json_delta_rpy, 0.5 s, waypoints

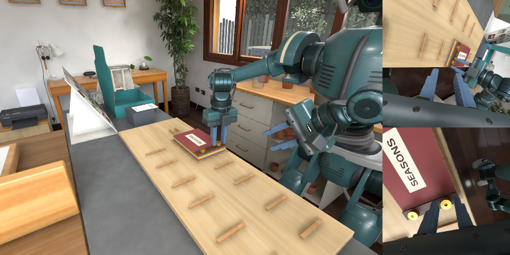R 379 -253 67, 1 0 -100, -98 18 -1, 29. L 389 -39 170, 13 -76 -64, 11 -63 77, 30. Base. Camera 809 232 423, -49 -76 -43, -84 55 -1

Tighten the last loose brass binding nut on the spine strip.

{"right": {"position": {"x": 0.3, "y": 3.1, "z": -0.4}, "rotation": {"roll": -0.2, "pitch": 0.2, "yaw": 61.7}}, "left": {"position": {"x": 0.0, "y": 0.0, "z": -0.1}}}
